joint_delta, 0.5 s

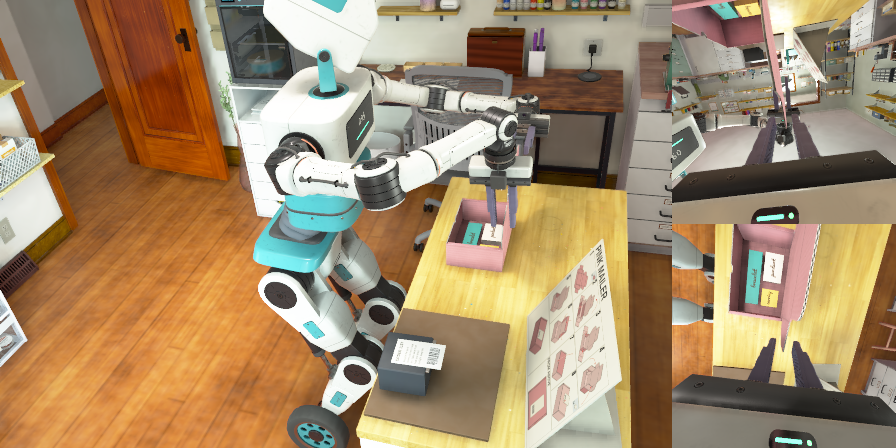R joints 107 32 -97 88 -76 86 -34, 515 -128 968, 7 9 -99, 100 -1 6, 30. L joints 49 46 -45 78 -29 71 96, 518 113 1027, 0 -100 5, 100 0 -1, 30. Torso joints 303. Base. Camera 641 -1372 1846, -33 75 -57, 94 33 -11

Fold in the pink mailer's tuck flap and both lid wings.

R477473496441525524469470 L503490493512494479510470 B500500500
